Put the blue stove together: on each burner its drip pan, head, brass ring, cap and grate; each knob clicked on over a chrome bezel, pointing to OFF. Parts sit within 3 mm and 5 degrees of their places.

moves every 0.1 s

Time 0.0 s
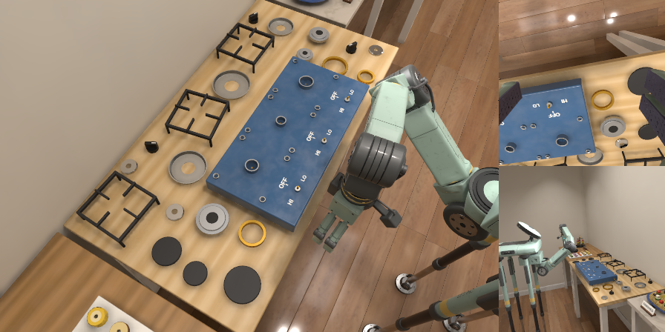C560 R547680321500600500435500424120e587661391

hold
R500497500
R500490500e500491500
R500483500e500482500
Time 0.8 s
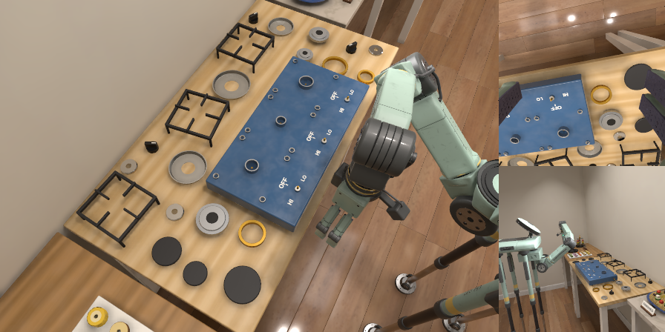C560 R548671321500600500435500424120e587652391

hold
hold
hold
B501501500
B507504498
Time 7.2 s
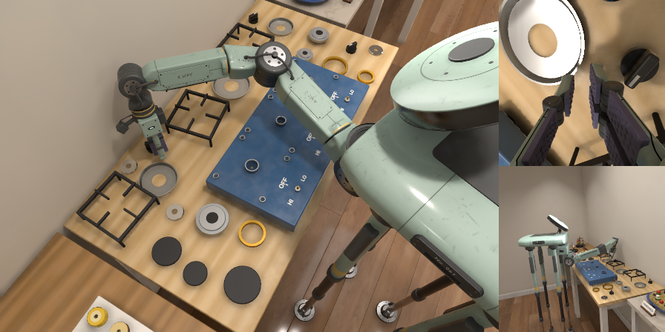C560 R434734398512596475459527587017e515680432

R498499499500502500500
R495497497500504500500
R490498495500508500500
R487500493500511500500
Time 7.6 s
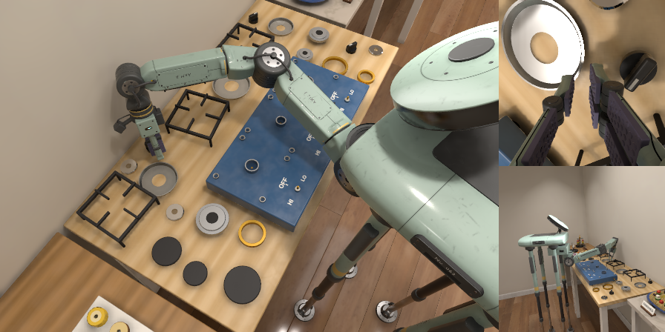C560 R432733397510596475464527589017e514680431

R489502494500510500500
R493503496500507500500
R497502499
R499501500
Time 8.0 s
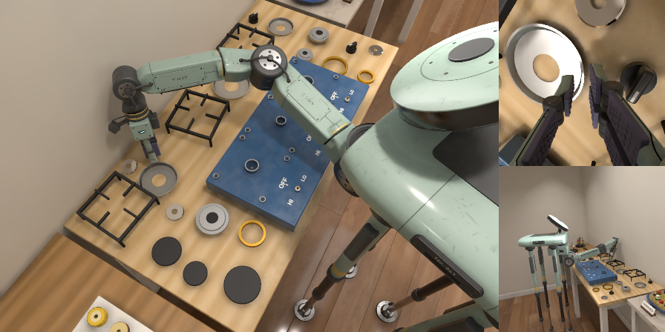C560 R428734395508596474474528593017e512680429

hold
hold
R501507498e502499501
R501513496
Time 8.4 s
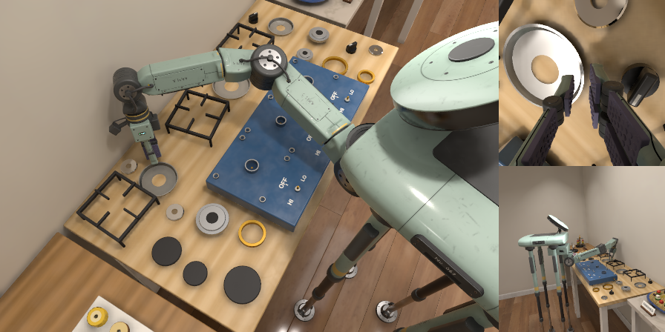C560 R429736394508596474474528593017e512680429

R501514497
R501511498
R501506498
R500501499
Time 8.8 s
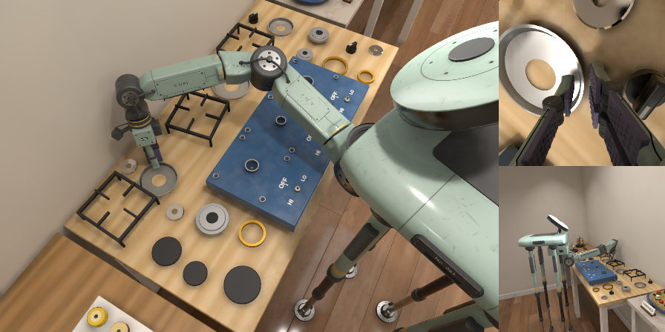C560 R429740394508596474474527593017e512682430

hold
hold
R500500500500500501483
hold
hold
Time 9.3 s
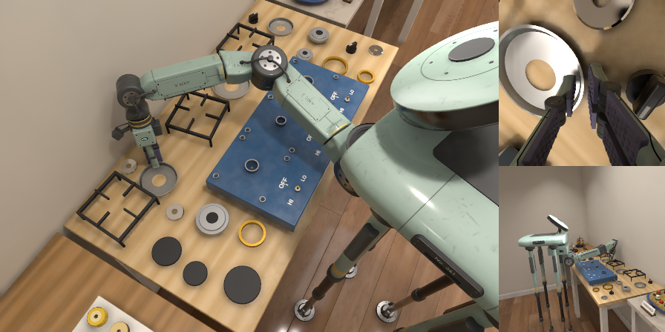C560 R429740394507596474474527593010e513682430

hold
hold
hold
hold
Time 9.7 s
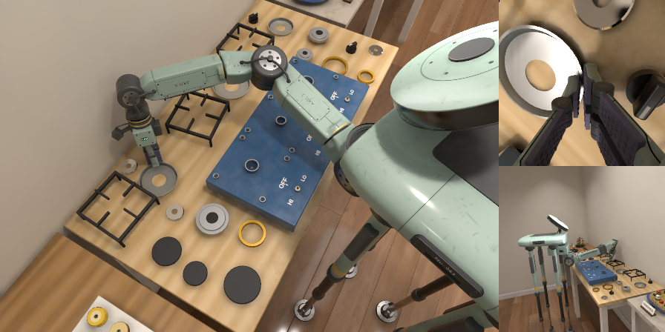C560 R429740394507596474474527593003e513682430

hold
R500497500
R500491500
R500480500
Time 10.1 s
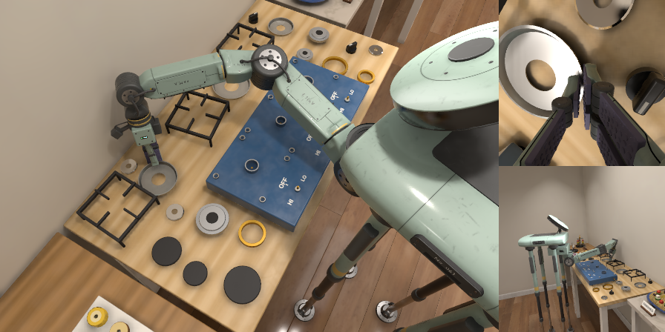C560 R429737394507596474474527593002e513681430

R500466500
R502456500
R506450500
R518456501
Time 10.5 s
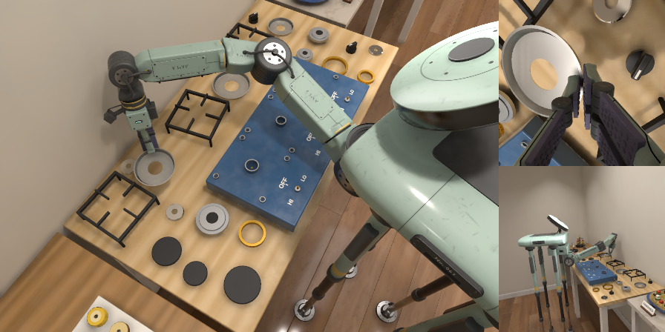C560 R431718394506596474474527593003e514673427

R534469501499500499500
R548482501e538494526
R556489502e545499530
R560493503e549501529
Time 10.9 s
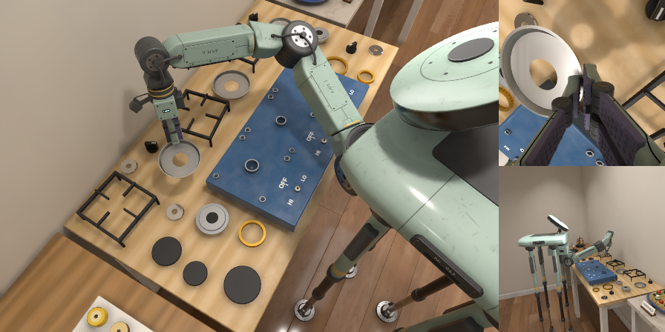C560 R452710394506596474474527593002e530668437

R561494502e547509528
R561496502e547510524
R562498502e551505518
R559502501e551505514
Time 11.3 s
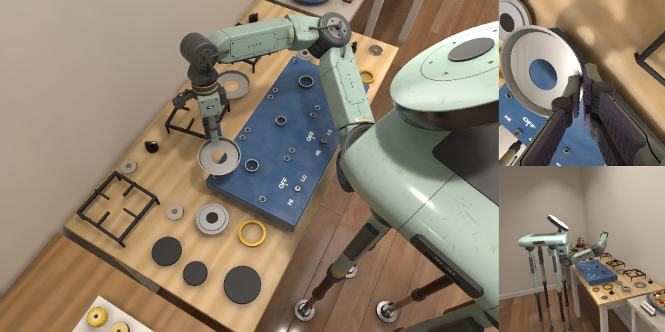C560 R479708395506596474474527593002e552670447

R556506501
R547512501
R533518501
R519519501
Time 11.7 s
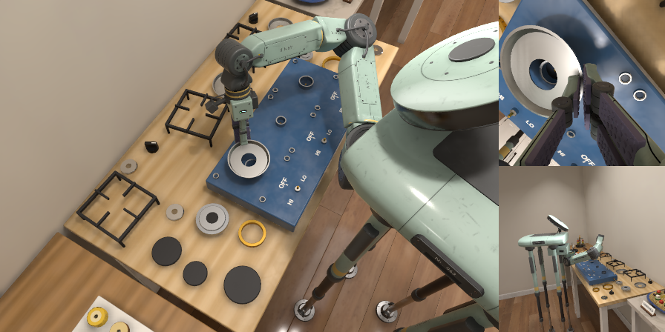C560 R497714396507596474474527593002e570674451

R508515500
R502509500
hold
hold
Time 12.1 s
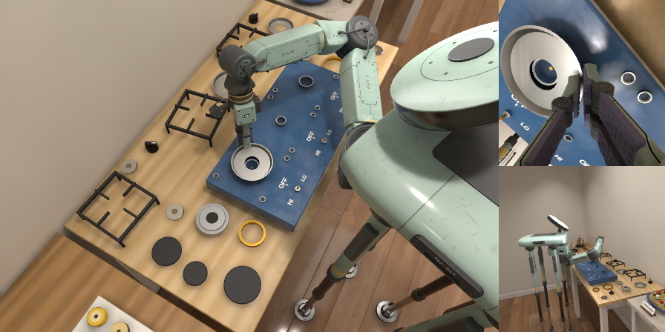C560 R498717396508596473474528593002e572677452

hold
R500501500499500500500
R500502500497500501500
R500503500495500501500
R500503500494500501500
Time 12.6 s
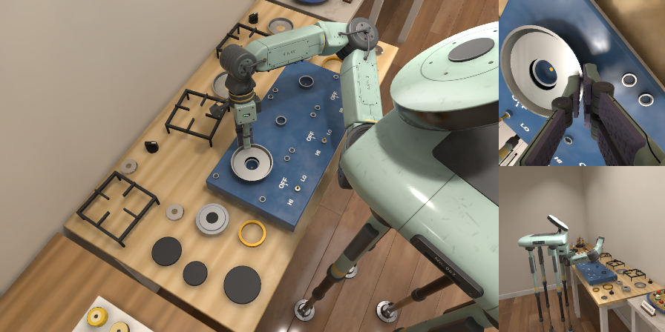C560 R498718396507595470474531591002e573679453

R500503500
R500504500498500500500
R500505500
R500505500
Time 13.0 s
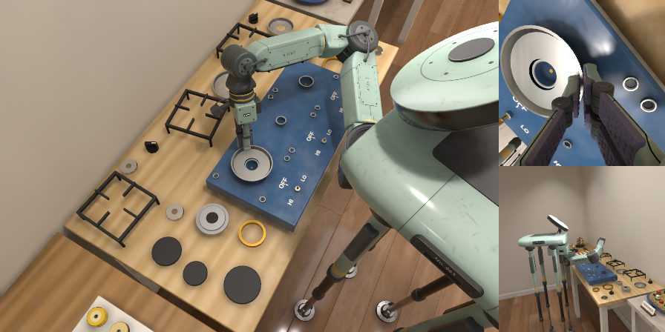C560 R498720396506594466474535590002e574682454

R500504500
R500504500
R500505500
R500505500
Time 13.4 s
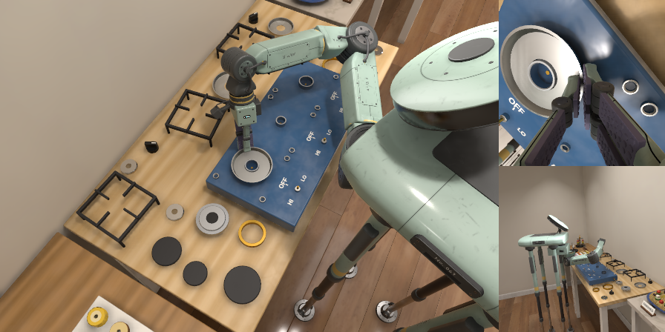C560 R498722396506594466474535590002e574683454

R500504500
R500504500
R500504500
hold
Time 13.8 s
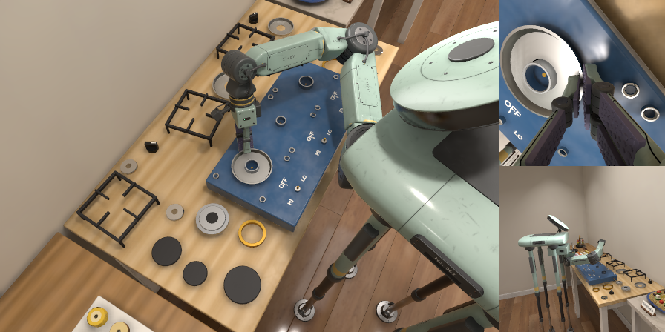C560 R498724396506594466474535590002e574684454

hold
R500500500500500500511
hold
hold
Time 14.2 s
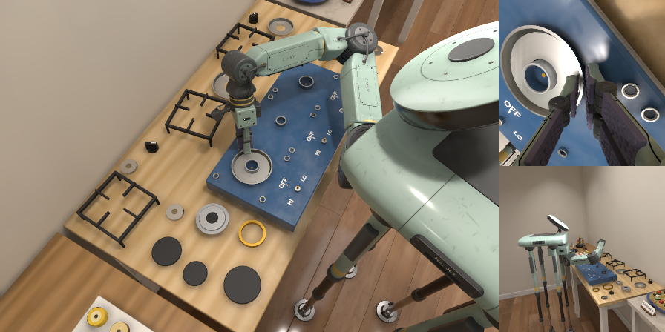C560 R498724396506594466474535590011e574684454

hold
hold
hold
R500495501
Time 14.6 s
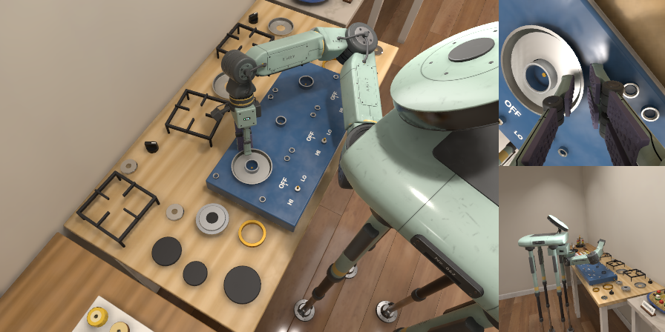C560 R498724396506594466474535590016e574684454

R500489503500501500500
R500485512501507500500
R501484524501514500500
R502490541501523500500
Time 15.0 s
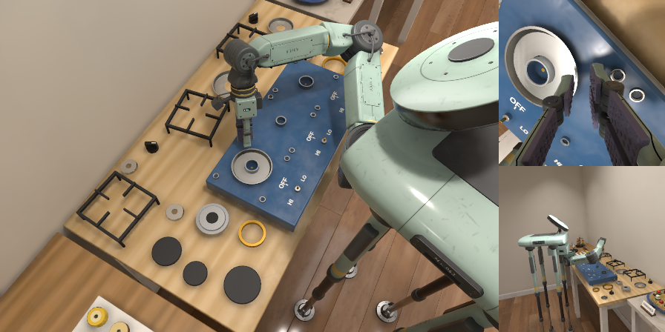C560 R498718401503594466484534593017e579681453

R503499555501531499500
R504503561501534499500
R504504563502535499500
R503504562502535499500
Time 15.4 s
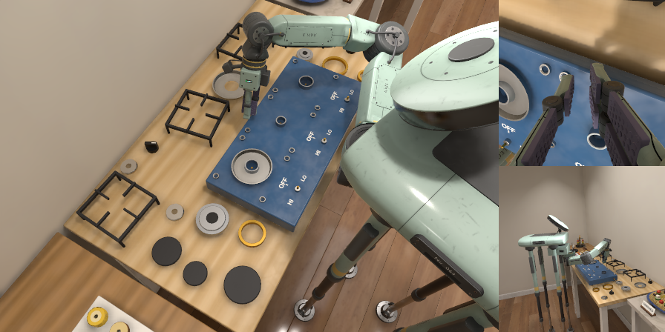C560 R499718427488595470530532590017e595680450

R503506563502536499500
R503511562502534498500
R503516560501533498500
R503520557501532499500
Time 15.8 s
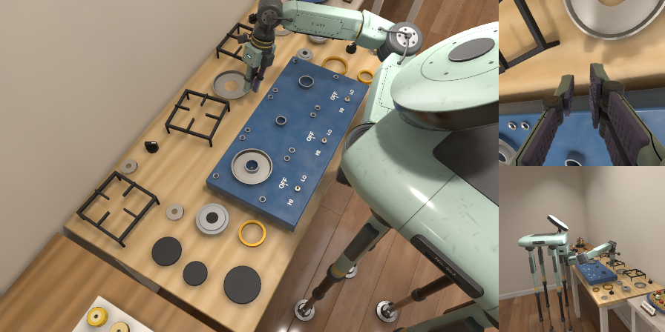C560 R501723455477595481573530562017e602678447

R503521553502530499500
R502520545501525499500
R502517533501519499500
R501513520501511499500
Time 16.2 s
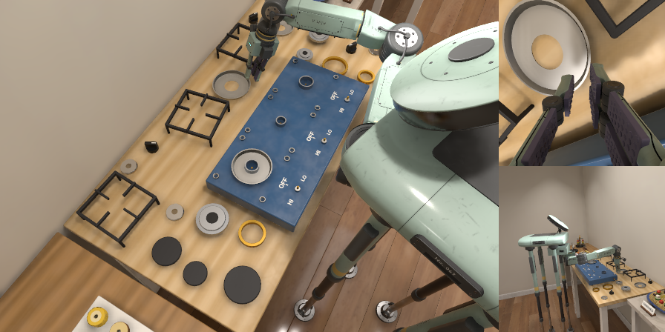C560 R502732475473596491591528530017e603679447

R499509508501505500500
R499505503501502500500
hold
hold
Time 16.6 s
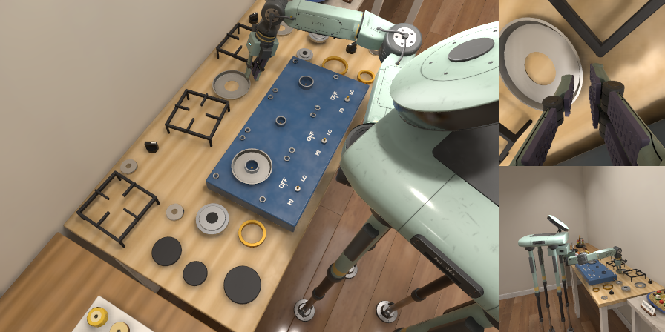C560 R502734477473596493593528526017e603679447

hold
hold
R497507498
R495513497
R495514498
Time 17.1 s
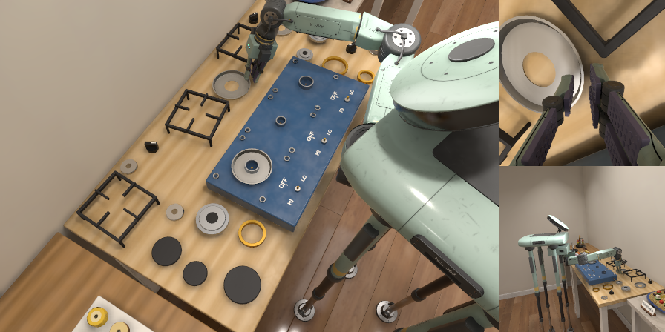C560 R501737476473596493593528526017e602680448

R497510499
R499505500
hold
hold
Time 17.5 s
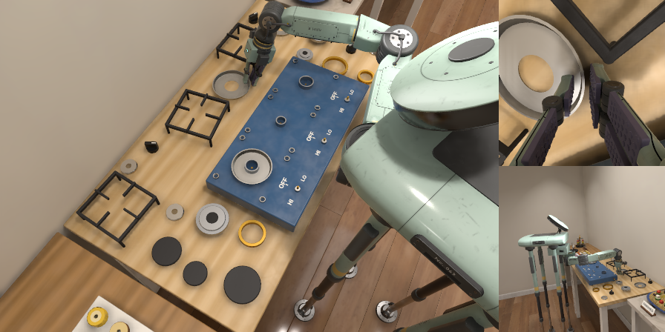C560 R500740476473596493593528526017e601681448

hold
R500500500500500500483
hold
hold
hold
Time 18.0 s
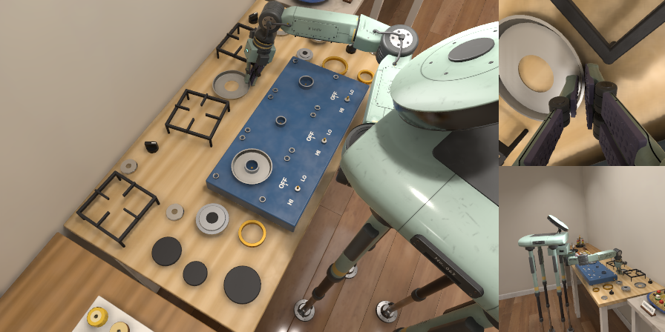C560 R500740476473596493593528526004e601681448

hold
hold
hold
hold
